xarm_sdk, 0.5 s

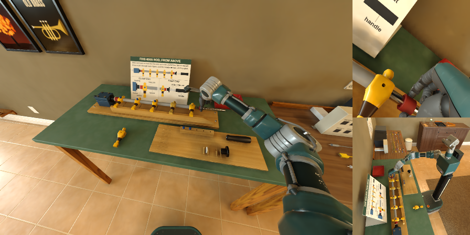R 694 -160 73, 0 0 -100, 98 -18 0, 13, tips 15 27 124, 15 65 125, 6 44 72, -10 40 64, -22 39 58. Base. Head 0 44. Camera 145 -10 529, 71 0 -70, 0 -100 -1
arm.set_servo_cartesian([694.2, -160.4, 72.7, -179.8, 0.1, 79.5])
arm.set_gripper_position(113)
arm.move_thumb(14.9, 26.6, 124.2)
arm.move_index(14.9, 65.1, 125.5)
arm.move_middle(6.3, 43.8, 71.9)
arm.move_ring(-9.7, 40.1, 63.8)
arm.move_little(-21.6, 39.4, 58.0)
base.move(0.0, 0.0, 0.0)
head.move(-0.1, 44.0)

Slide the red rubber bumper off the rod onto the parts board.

arm.set_servo_cartesian([674.6, -266.5, 73.4, -179.8, 0.0, 79.5])
arm.set_gripper_position(0)
arm.move_thumb(14.9, 30.3, 123.4)
arm.move_index(15.1, 60.7, 124.7)
arm.move_middle(6.3, 43.7, 69.1)
arm.move_ring(-9.7, 40.6, 61.4)
arm.move_little(-21.0, 39.9, 55.8)
base.move(-0.1, -0.1, 0.0)
